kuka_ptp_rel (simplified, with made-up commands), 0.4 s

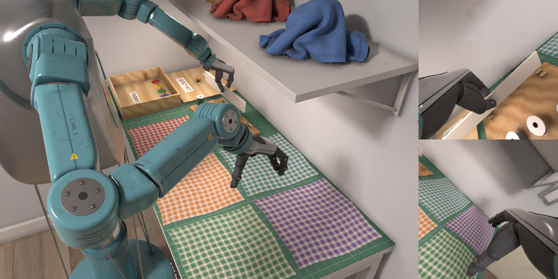R joints -22 67 17 127 50 -62 31, 383 -403 1030, 0 0 -100, 100 0 0, 96, tips 15 -12 123, 21 106 124, 4 106 125. L joints 81 30 -113 74 44 -42 78, 595 197 917, 1 0 -100, -100 -3 -1, 0, tips 15 -38 124, 18 -52 126, 5 -52 125. Torso joints 420. Base. Camera 53 -920 1587, 31 74 -59, 91 -41 -4

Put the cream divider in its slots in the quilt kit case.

R: PTP_REL {A1 0.01, A2 -0.03, A3 -0.14, A4 -0.05, A5 -0.10, A6 0.08, A7 0.01}
L: PTP_REL {A1 0.95, A2 12.15, A3 -1.98, A4 12.07, A5 -5.95, A6 0.89, A7 2.19}
